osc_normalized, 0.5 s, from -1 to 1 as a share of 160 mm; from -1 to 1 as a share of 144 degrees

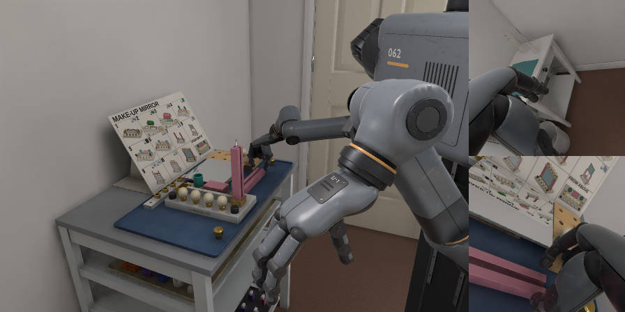R 234 -569 827, 3 -3 -100, 53 -85 4, 20, tips 17 21 124, 26 72 125, 6 44 75, -13 40 67. L 453 203 1042, 0 0 -100, -100 0 0, 96, tips 17 13 122, 29 -106 123, 6 -107 125, -18 -107 121. Camera 627 522 1346, -24 -89 -38, -96 28 -4

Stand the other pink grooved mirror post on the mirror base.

[0.003, 0.002, -0.155, 0.000, 0.000, 0.000, 0.75, 0.000, 0.028, -0.001, -0.006, -0.026, 0.000, 0.000, 0.000, 0.000, 0.000, 0.000, 0.000, 0.000, 0.000, 0.000, 0.000, 0.000, 0.000, -1.00, 0.000, 0.000, 0.000, 0.000, 0.000, 0.000, 0.000, 0.000, 0.000, 0.000, 0.000, 0.000]
